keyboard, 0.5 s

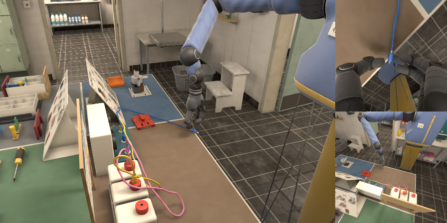R 132 719 1131, 1 100 0, 56 0 83, 28, tips 0 -26 158, 15 25 159, -15 25 160. Base. Camera 764, 0 49 87, 100 0 0

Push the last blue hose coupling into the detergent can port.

> a3 f38 w3 x4 thumb 0 0 1 index 0 -1 1 middle 0 -1 0
